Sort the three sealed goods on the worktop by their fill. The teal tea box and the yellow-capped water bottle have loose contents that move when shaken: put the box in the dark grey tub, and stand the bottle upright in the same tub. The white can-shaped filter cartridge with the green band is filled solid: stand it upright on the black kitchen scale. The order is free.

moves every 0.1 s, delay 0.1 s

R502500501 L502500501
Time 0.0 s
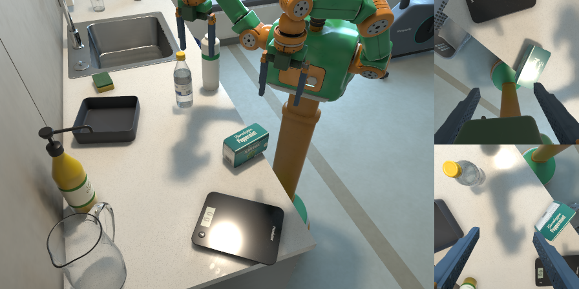C546 R484619455501600500590499456080e495580500 L538625410500600500411500545080e586577424

R502497501 L502498501
R501491500e500491499 L502491500e499492500
R501483500e499483500 L502483500e499483499
R502477501e500478499 L502477501e498479500
R502474501e501477498 L502475501e497480501
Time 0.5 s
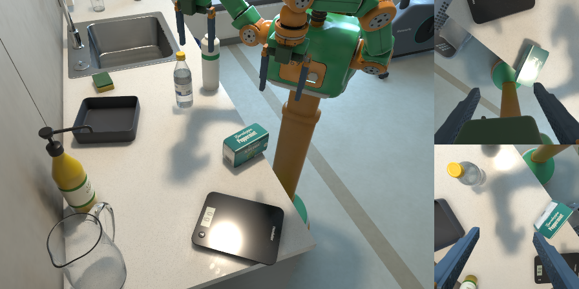C546 R484612455501600500590499456080e495574499 L538618410500600500411500545080e586571424

R502476501e500478498 L502477501e497481500
R502478500e500479499 L501478501e498481500
R502479500e500480499 L501479500e498481500
R501480500e499480500 L502481500e499480500
R501484501e498482502 L502485501e501479499
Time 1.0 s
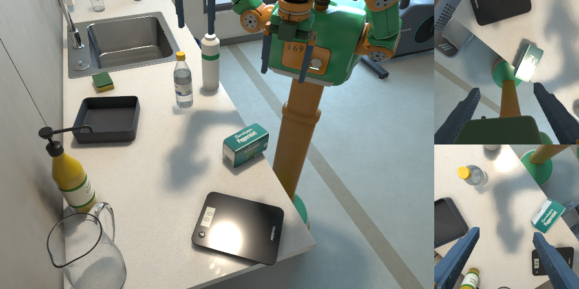C546 R484600454501600500590499455080e495562499 L538606410500600500411500545080e586560424

R502491501e497487503 L502491501e502484498
Le501494499
hold
hold
hold
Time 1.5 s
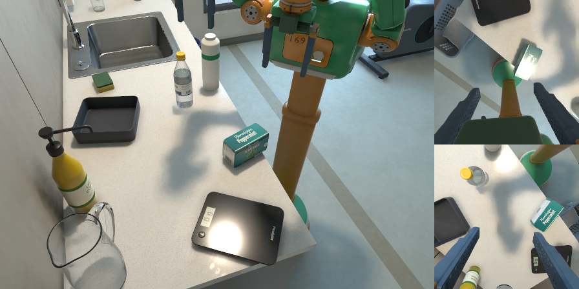C546 R484598454501600501590499456080e495559500 L538604410500600500411500545080e586556424

R502500501
R502504503501501500500
R502511506503502499500
R501521511506504497500
R500529516508507496500
R501535522510509494500
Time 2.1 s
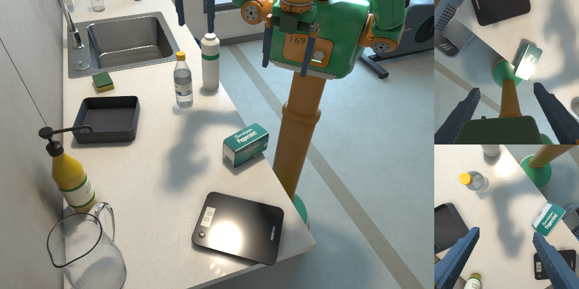C546 R484605458504600507587500451080e492563502 L538604410500600500411500545080e586556424

R501538527512511492500e492513508
R502536530513512491500e497508508
R503532532512512491500e498506508
R503527534511512491500e500504508
R503522535511513491500e500505509
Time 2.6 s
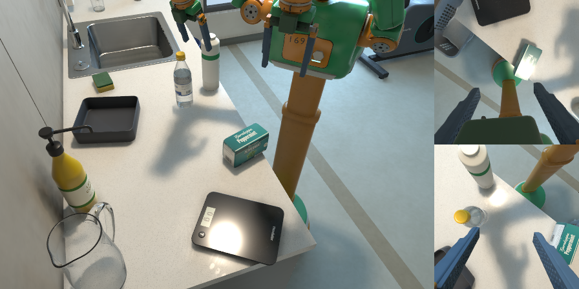C546 R484624473523594525575499434080e489568507 L537604410500600500411500545080e586556424

R502516537510513490500e500508510
R502512538509513490500e503503509
R502507539509513490500e506497506
R502502540508514490500
R503501540508514490500
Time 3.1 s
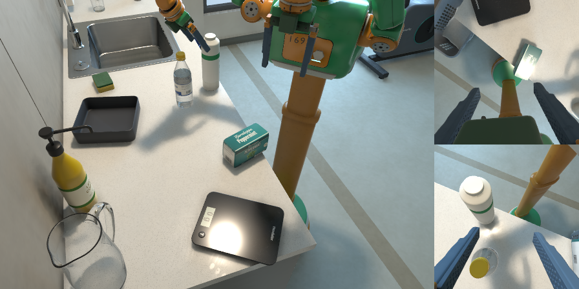C546 R485632494549581532556499417080e491570512 L537604410500600500411500545080e586556424

R503501538507513490500e499500499
R503502535507513489500e495503496
R502503532506513489500e491510497
R502504525505511490500e489515499
R503505518504509491500
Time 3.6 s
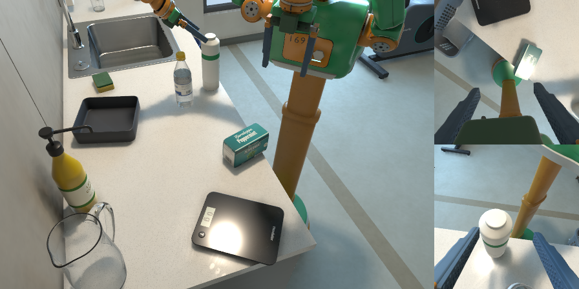C546 R486633513572565524532499405080e488574512 L538604410500600500411500545080e586556424

R503504510503506493500
R503503504502504496500
Re496503496
hold
hold
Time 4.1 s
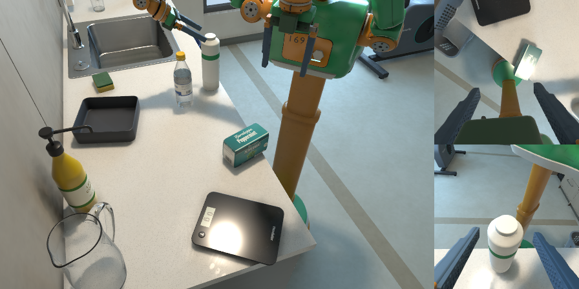C546 R487635516580557519523500403080e485578511 L538604410500600500411500545080e586556424

hold
R501500501
hold
R503502501
R505505501
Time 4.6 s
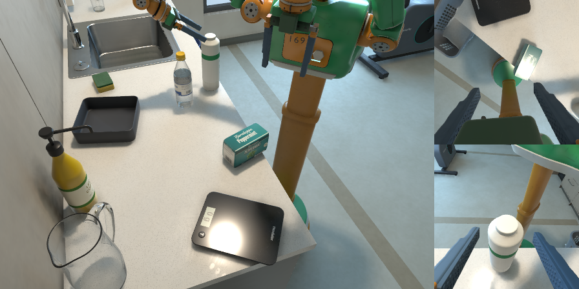C546 R487635516580557519524500403080e486578511 L537604410500600500411500545080e586556424

R509511501
R513519502
R517526504
R519531505
R518529504
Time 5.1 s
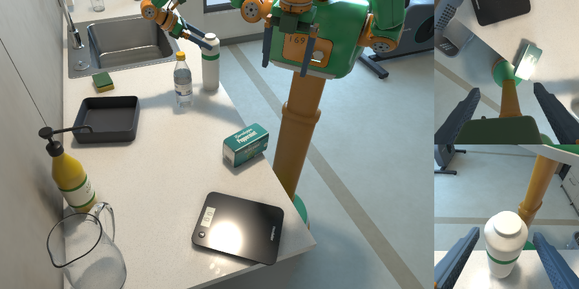C546 R494647518580557520524500403080e486580513 L538604410500600500411500545080e586556424

R515524503
R511517502
R506509501
R504505501
R503503501
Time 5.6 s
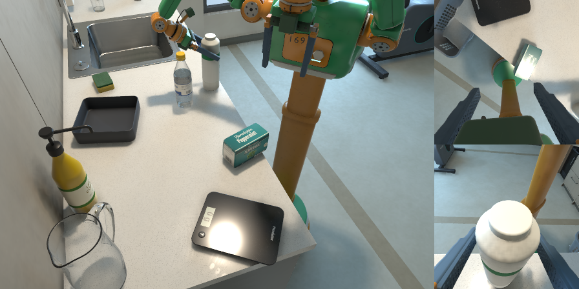C546 R499655519580557520524500403080e485582513 L538604410500600500411500545080e586556424

hold
hold
R502500500500500500482
hold
hold
hold
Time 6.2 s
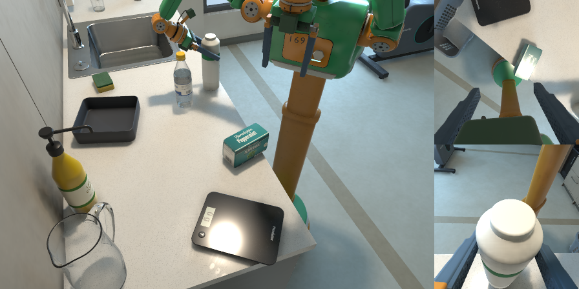C546 R499656519580557520524500403068e485582513 L538604410500600500411500545080e586556424

R501499501
R501496501500500500493
R502490500500500500504
R502480500
R503471501
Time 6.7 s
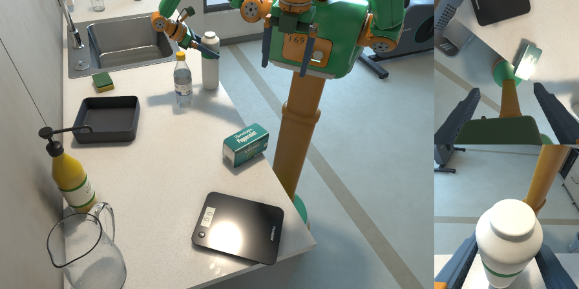C546 R499651519579557520524500403068e486579514 L537604410500600500411500545080e586556424

R503466501
R503466501
R502474501
R502484500
R501492500
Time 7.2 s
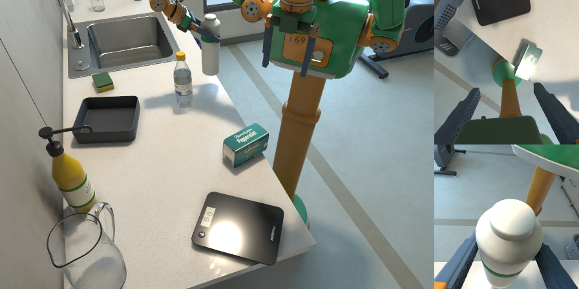C546 R499637519579558520524500403068e492570514 L538604410500600500411500545080e586556424

hold
hold
hold
hold
hold
R503499501
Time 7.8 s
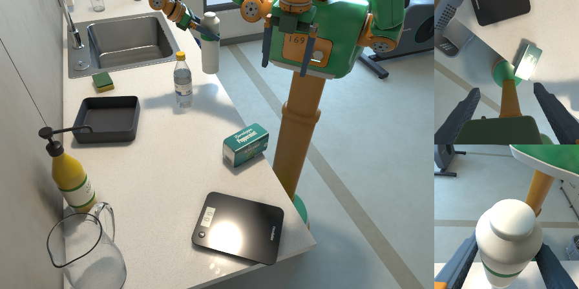C546 R499636519580557520524500403068e492570514 L538604410500600500411500545080e586556424

R504499501
hold
hold
hold
R501499496500502500500
R501499491500504500500
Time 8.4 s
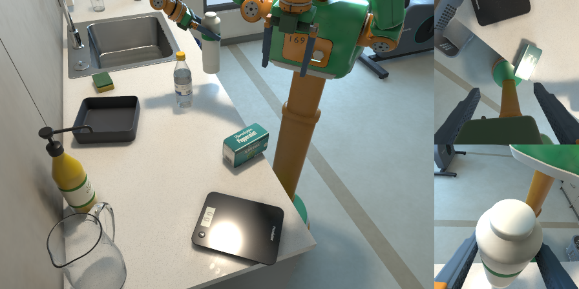C546 R499636519580557519524500403068e492570514 L538604410500600500411500545080e586556424

R501498483501507500500
R500497474500510500500
R500496464500514500500e495501494
R500496454500518500500e495500493
R501496447500520500500e496501496
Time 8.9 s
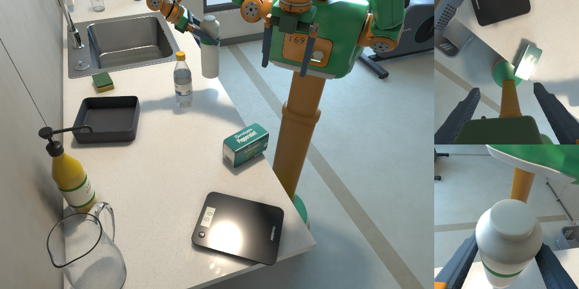C546 R499635505582557505506501400068e490570511 L537604410500600500411500545080e586556424

R502495443499520500500e498506503
R503495441499519500500e498511509
R504495441499518500500e497515511
R505495441499517500500e495519510
R506494442499516499500e493520506
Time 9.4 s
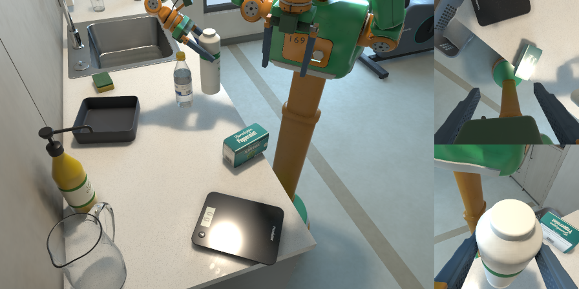C546 R499634474579558479473501404068e489576515 L538604410500600500411500545080e586556424

R507494442499515499500e490521501
R508495442499514500500e487526497
R509495442499513500500e485528492
R510495442498512500500e483530484
R512495443498510500500
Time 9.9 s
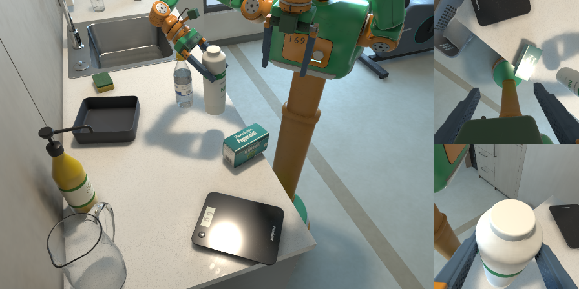C546 R503633442571558461451501413068e481590511 L537604410500600500411500545080e586556424

R512494444499509500500
R511493444498509500500
R511493442497509500500
R514493442498508500500
R515493443499507500500
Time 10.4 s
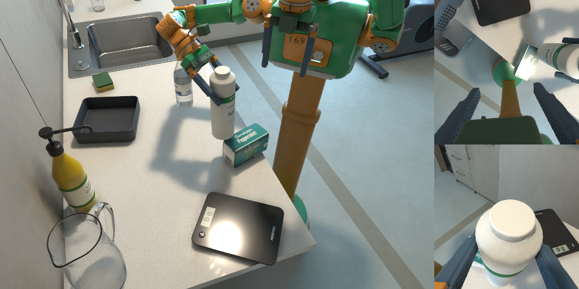C546 R509631412564558450438501421067e476614486 L537604410500600500411500545080e586556424

R515494445499507500500
R515495444498508500500
R514497445498508500500
R514498445499507500500
R514499444499507500500
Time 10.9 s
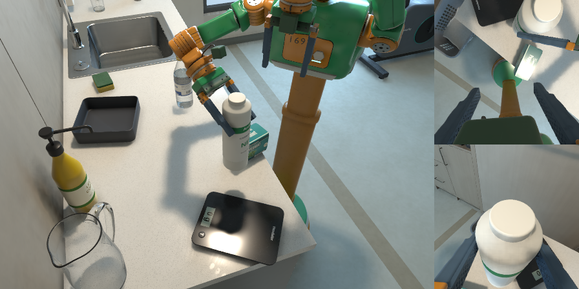C546 R516631381558558443430501429067e483615460 L538604410500600500411500545080e586556424

R514501444498508500500
R513504448498509500500
R511508454499508500500
R507515468499507500500
R504522481499507501500
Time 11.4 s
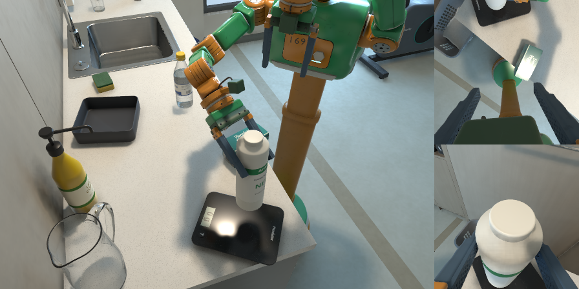C546 R523635354552557436422501438067e498611442 L538604410500600500411500545080e586556424

R501527492499506501500
R500529499500505500500
R500525502500503500500
R500518502500502501500
R501512502
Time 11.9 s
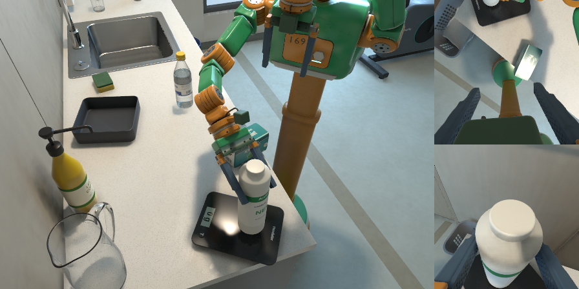C546 R523649350546557432417500444067e501618443 L537604410500600500411500545080e586556424

R502507502
hold
R501499502500500500513
hold
hold
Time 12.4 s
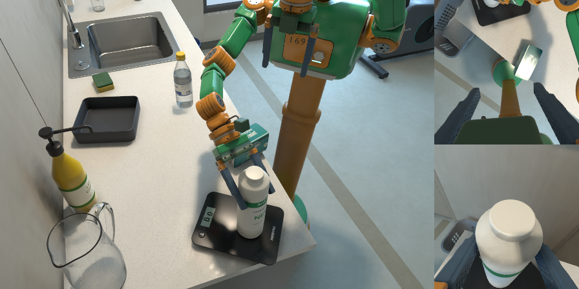C546 R523652350545557432416500445080e502618443 L538604410500600500411500545080e586556424

hold
hold
hold
hold
hold
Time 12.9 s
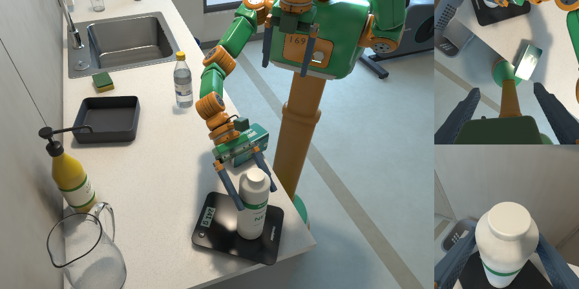C546 R523652350545558432416500445080e502618442 L538604410500600500411500545080e586556424

R501499503
hold
hold
hold
hold
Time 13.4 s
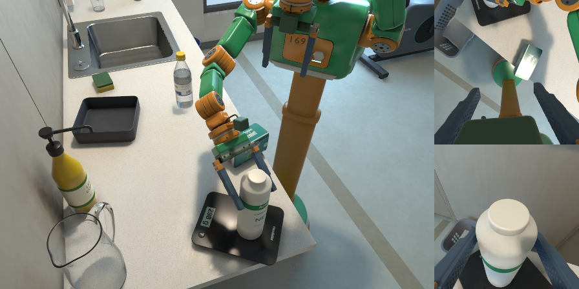C546 R523652351545558432416500445080e501618443 L538604410500600500411500545080e586556424

hold
hold
hold
hold
hold
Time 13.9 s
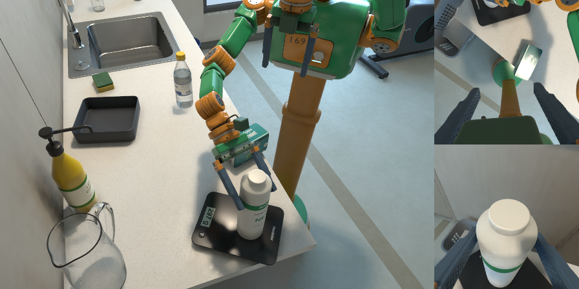C546 R523652351545558432416500445080e501618443 L538604410500600500411500545080e586556424

R499500506
R496500512
R490500520e481505517
R485500528500499500500
R482500534501497500500
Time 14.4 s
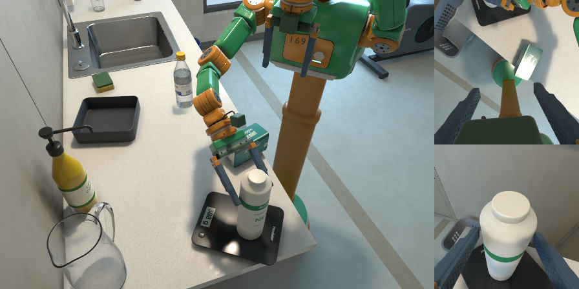C546 R519652356545557431416500445080e494621450 L538604410500600500411500545080e586556424

R482500536501496500500
R488502533501493501500
R497504529502490502500
R505506527503486502500
R510506527503483502500
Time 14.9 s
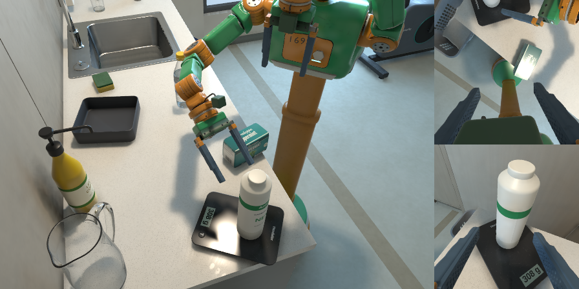C546 R513653373552559438424500436080e486623461 L537604410500600500411500545080e586556424

R513507528502482502500
R515508528502482503500
R515508527502482503500
R516508526502481503500
R516508525502481503500
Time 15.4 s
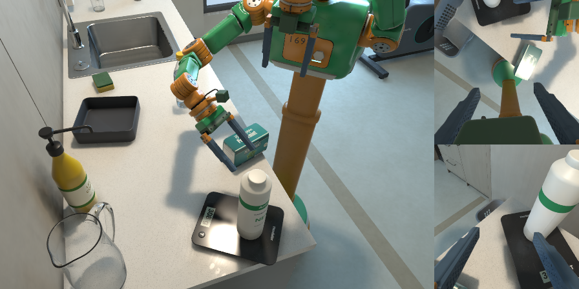C546 R519657387566564460448499415080e486623462 L537604410500600500411500545080e586556424

R517508524502481503500
R516508524502481503500
R516508524502482504500
R515507524501482504500
R514507524501482504500
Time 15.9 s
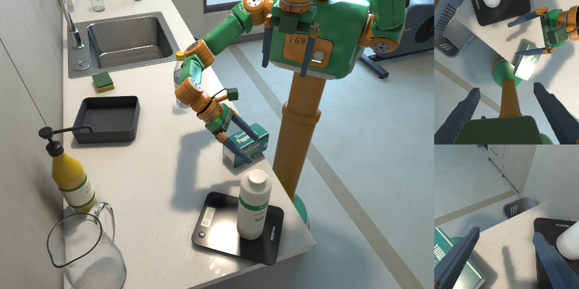C546 R527661400571569485480500402080e487623460 L538604410500600500411500545080e586556424

R512506524501482504500
R511505523500481504500
R509503523500482503500
R507501523500482504500
R503499522500482504500
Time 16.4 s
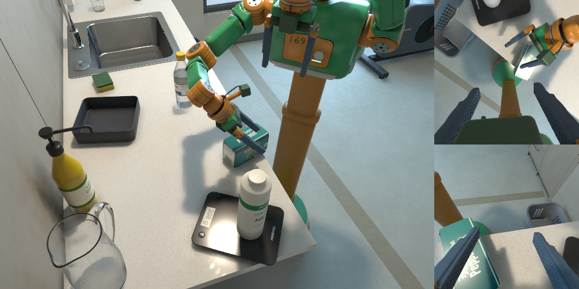C546 R532664412568573509514500401080e489623458 L538604410500600500411500545080e586556424

R499496521500483504500
R493490518499486504500
R487487514499489504500e493484499
R482488511499489504500e493480497
R480493509498487504500e495482497
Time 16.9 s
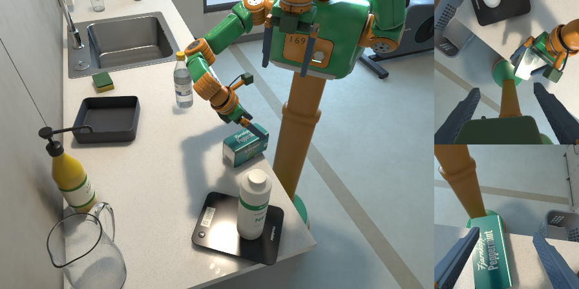C546 R527659421557578525540500408080e486617457 L538604410500600500411500545080e586556424

R485503506498487504500e500489493
R490511504499488504500e503493492
R496511502499491503500e504497493
R500509501499494501500e503497495
R501505501
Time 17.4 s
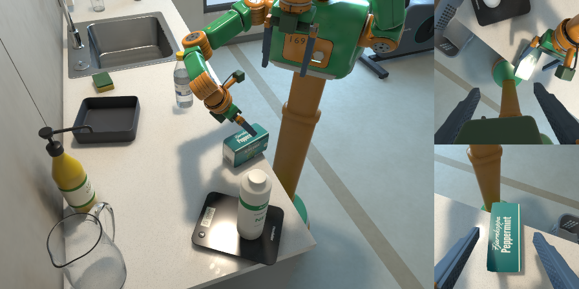C546 R521662423547582533558500419080e487613454 L538604410500600500411500545080e586556424

hold
R501500501500500501500
hold
R502500501
R503505502
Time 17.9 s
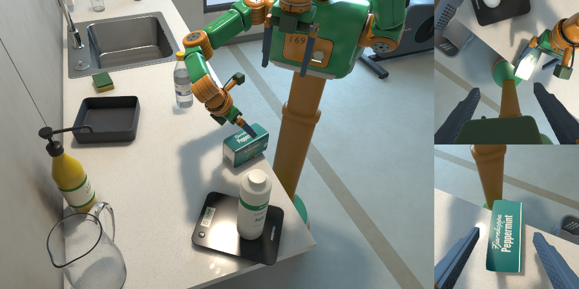C546 R520663423546582534559500420080e487613454 L537604410500600500411500545080e586556424

R505513503
R508525505
R510534506
R510535507
R509531506
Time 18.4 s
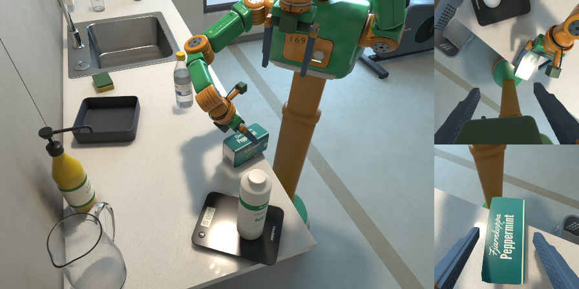C546 R523675426546582534559500420080e488620456 L538604410500600500411500545080e586556424

R507521504
R505513502499500501500
R503506501
R502503500
hold
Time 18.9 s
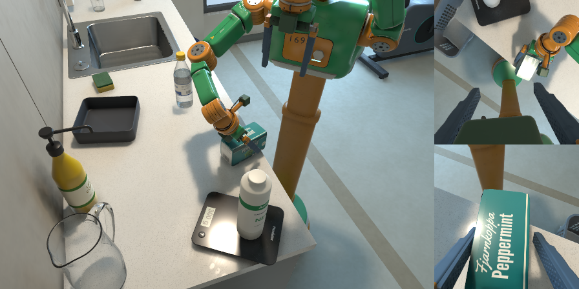C546 R525684428545583534560501420080e490623456 L537604410500600500411500545080e586556424

hold
R502500500500500500483
hold
hold
R502499499
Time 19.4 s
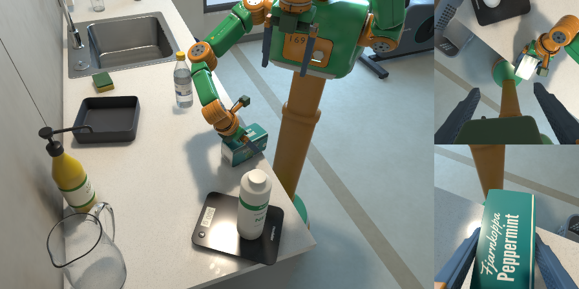C546 R525684428545582534560501420066e490623456 L537604410500600500411500545080e586556424

hold
R501496501
R501491502
R501484502
R502478502
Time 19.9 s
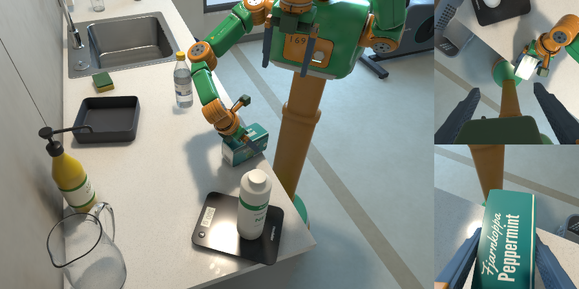C546 R525682427545583534560500420066e489622457 L538604410500600500411500545080e586556424

R502474502
R502474501
R502480501
R502487501
hold
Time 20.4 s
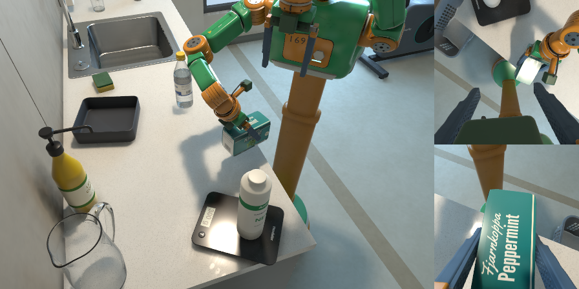C546 R526670427545583534560500420066e486618457 L538604410500600500411500545080e586556424

R501498501
hold
hold
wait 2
R502500500
hold
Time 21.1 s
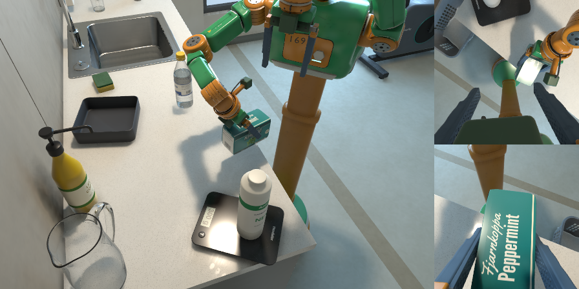C546 R526669427545582534560500420066e487618457 L538604410500600500411500545080e586556424

hold
hold
R498500503500498500500
R493500505499496500500
R484500509499493500500
R476500513500490500500
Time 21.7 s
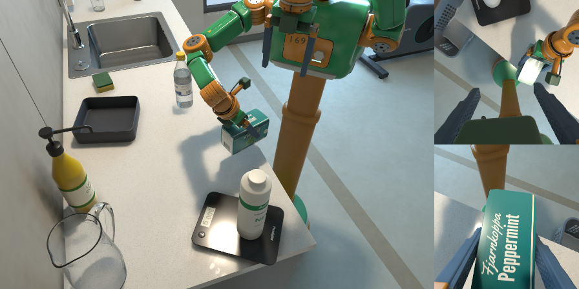C546 R523669428544583535563500422066e486617458 L538604410500600500411500545080e586556424

R468501518500487501500e493491505
R461501521500484501500e491486506
R458500522500482501500e492484505
R458500522500481501500e494486503
R458500521500480501500e495486504
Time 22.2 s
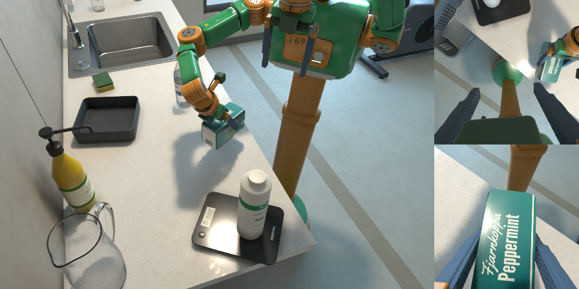C546 R503670438533583546582499442066e481611462 L537604410500600500411500545080e586556424

R458499520500480501500e496487502
R459498520500481501500e496490505
R460498519500481501500e497493505
R460498517500480502500
R461498517500480502500
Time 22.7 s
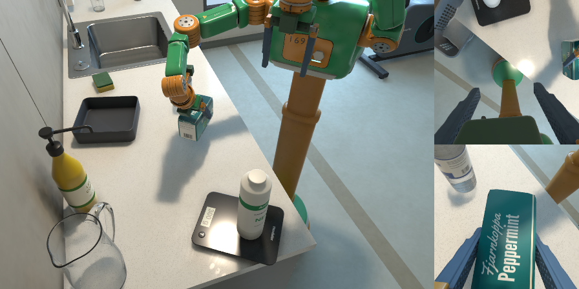C546 R480669448515583554597499474066e479606465 L537604410500600500411500545080e587555424

R463497516500481502500
R463496514500481502500
R464496513500480501500
R466496512500480501500
R466495512500480502500
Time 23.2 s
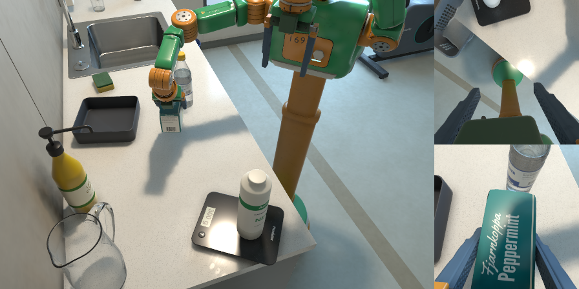C546 R459668456495583556600499510066e477604470 L537604410500600500411500545080e587555424

R467494511500480502500
R468493510500480501500
R469493508500481501500
R470493507500481502500
R471493507500481502500
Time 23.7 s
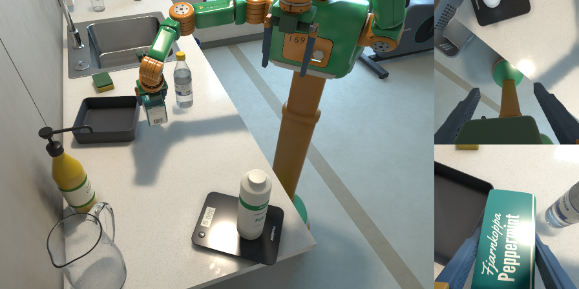C546 R441665461476583551590499544066e475602477 L537604410500600500411500545080e587555424

R472492506500480501500
R473492505500480501500
R473492505500480502500
R474492504499481502500
R474493504499481501500
